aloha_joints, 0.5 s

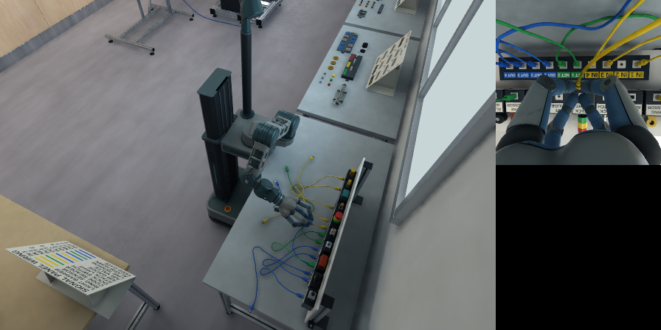R joints -10 106 53 99 -70 12 -109, 496 -368 126, 92 -7 -39, 33 68 65, 13, tips 0 -19 157, 19 0 157, 0 13 154, -13 0 154. Torso joints 577. Base. Camera 497 -1027 1385, -25 54 -81, 91 41 -1
[-0.176, 1.848, 0.917, 1.732, -1.229, 0.203, -1.902, 0.08, 0.000, -0.019, 0.157, 0.019, 0.000, 0.157, 0.000, 0.013, 0.154, -0.013, 0.000, 0.154, 0.577, 0.000, 0.000, 0.000]

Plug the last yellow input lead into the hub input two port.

[-0.095, 1.691, 1.127, 1.577, -1.297, 0.124, -1.939, 0.00, 0.000, -0.015, 0.155, 0.012, 0.000, 0.154, 0.000, 0.013, 0.154, -0.013, 0.000, 0.154, 0.577, 0.000, 0.000, 0.000]
